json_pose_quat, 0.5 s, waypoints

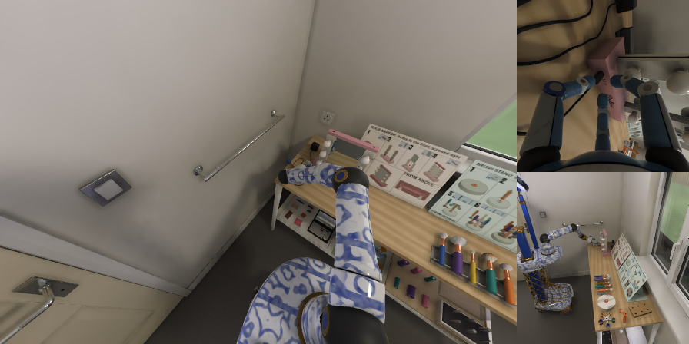R 716 149 61, 77 -39 -50, 5 -74 67, 27, tips 0 -22 146, 18 11 146, -19 11 147. Base. Head 22 50. Camera 12 180 811, 60 24 -77, 38 -93 0
{"arm": {"position": [0.716, 0.149, 0.061], "rotation": [0.314, 0.847, 0.176, 0.391], "gripper": 0.027, "thumb": [0.000, -0.022, 0.146], "index": [0.018, 0.011, 0.146], "middle": [-0.019, 0.011, 0.147]}, "base": [0.000, 0.000, 0.000], "head": [0.385, 0.871]}

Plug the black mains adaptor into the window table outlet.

{"arm": {"position": [0.680, 0.141, 0.106], "rotation": [0.315, 0.848, 0.175, 0.389], "gripper": 0.061, "thumb": [0.000, -0.040, 0.146], "index": [0.035, 0.020, 0.146], "middle": [-0.035, 0.020, 0.147]}}
